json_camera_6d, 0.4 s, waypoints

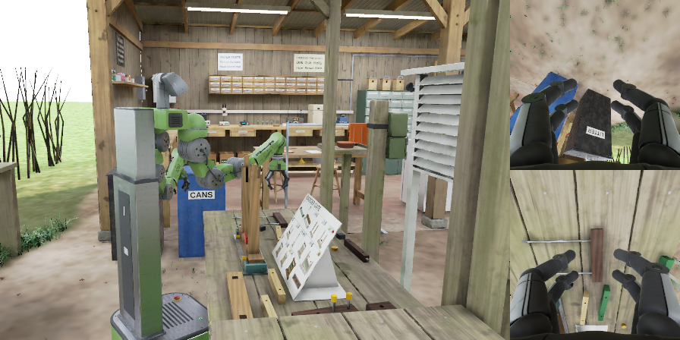R 121 91 2231, -1 98 17, 99 -2 16, 55, tips 18 -36 146, 18 35 146, -18 35 146, -18 -35 146. L -482 124 2583, -11 86 49, -82 20 -54, 52, tips 19 34 146, 18 -34 146, -18 -34 146, -18 34 146. Base. Camera 1364, 1 -98 -18
{"right": {"position": [0.121, 0.091, 2.231], "rotation": [-0.161, -0.172, 0.972, 0.987, -0.019, 0.160], "gripper": 0.055, "thumb": [0.018, -0.036, 0.146], "index": [0.018, 0.035, 0.146], "middle": [-0.018, 0.035, 0.146], "ring": [-0.018, -0.035, 0.146]}, "left": {"position": [-0.482, 0.124, 2.583], "rotation": [0.564, 0.466, -0.682, -0.818, 0.201, -0.539], "gripper": 0.052, "thumb": [0.019, 0.034, 0.146], "index": [0.018, -0.034, 0.146], "middle": [-0.018, -0.034, 0.146], "ring": [-0.018, 0.034, 0.146]}, "base": [0.000, 0.000, 0.000]}

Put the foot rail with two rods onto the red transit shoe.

{"right": {"position": [0.120, 0.104, 2.233], "rotation": [-0.161, -0.172, 0.972, 0.987, -0.017, 0.160], "gripper": 0.061, "thumb": [0.018, -0.040, 0.146], "index": [0.018, 0.040, 0.146], "middle": [-0.018, 0.040, 0.146], "ring": [-0.018, -0.040, 0.146]}, "left": {"position": [-0.482, 0.124, 2.583], "rotation": [0.564, 0.465, -0.683, -0.818, 0.200, -0.539], "gripper": 0.053, "thumb": [0.019, 0.034, 0.146], "index": [0.018, -0.035, 0.146], "middle": [-0.018, -0.035, 0.146], "ring": [-0.018, 0.034, 0.146]}, "base": [0.000, 0.000, 0.000]}
